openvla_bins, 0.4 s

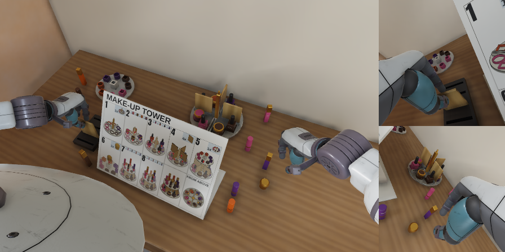R 288 105 857, 1 60 80, -19 -79 59, 14, tips 22 34 153, 23 82 155, 9 54 93. L -380 -20 1034, 5 51 86, -21 85 -49, 0, tips 22 -43 153, 24 -74 155, 9 -54 92. Base. Camera 923, -1 -60 -80

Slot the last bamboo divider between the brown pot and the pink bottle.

128 128 128 128 128 128 28 128 128 128 128 128 128 128 128 128 128 128 129 128 128 128 1 128 125 128 129 130 128 128 128 128 128 128 128
